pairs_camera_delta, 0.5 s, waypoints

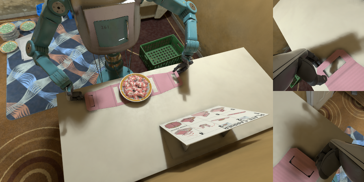R -334 48 905, 65 25 72, -72 50 48, 0, tips 21 44 81, 18 48 125, 6 44 75. L 286 -139 1018, -60 53 61, -74 -6 -67, 40, tips 15 -19 124, 21 -74 126, 4 -74 125. Base. Camera 852, 5 -46 -89

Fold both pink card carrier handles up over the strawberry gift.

R: position x=+11 y=-10 z=-13 rotation rx=+2.2 ry=+6.5 rz=-3.2 thumb thumb_x=+0 thumb_y=+0 thumb_z=+0 index index_x=+0 index_y=-1 index_z=+0 middle middle_x=+0 middle_y=+0 middle_z=-1 | L: position x=-8 y=-7 z=-18 rotation rx=-2.0 ry=-6.2 rz=+3.1 thumb thumb_x=+0 thumb_y=+1 thumb_z=+0 index index_x=+0 index_y=-1 index_z=+0 middle middle_x=+0 middle_y=+0 middle_z=+0
